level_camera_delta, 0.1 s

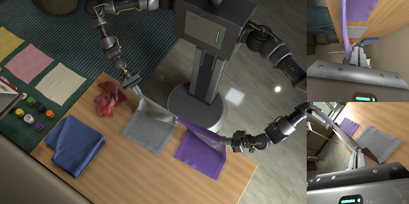R -111 1448 785, 51 63 -59, -86 31 -41, 3. L 312 1450 509, -81 55 21, -43 -31 -85, 3. Base. Camera 2482, -2 89 46, 100 3 0

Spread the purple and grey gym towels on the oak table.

R506511510501500500497 L507511509501499498498 B500500500
